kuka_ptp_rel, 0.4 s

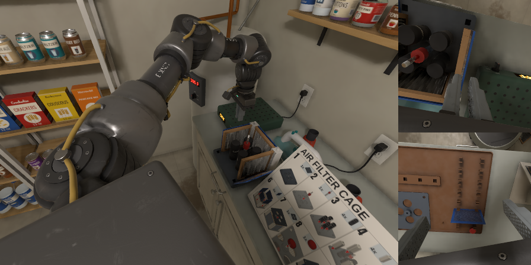R joints 147 62 -125 139 -83 28 161, 344 -389 1239, 0 0 -100, 0 100 0, 110. L joints 105 41 -124 65 -72 20 96, 605 472 1090, 1 0 -100, 31 95 0, 12. Torso joints 884. Base. Head 54 43. Camera 99 68 1584, 43 59 -69, 81 -59 0

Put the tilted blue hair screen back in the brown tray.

R: PTP_REL {A1 -0.25, A2 -0.04, A3 -0.07, A4 -0.11, A5 0.10, A6 -0.23, A7 -0.05}
L: PTP_REL {A1 10.31, A2 -2.65, A3 -2.18, A4 8.72, A5 -3.97, A6 4.49, A7 -0.72}
L: GRIP(39.9)
SET_torso({t1 1.0})
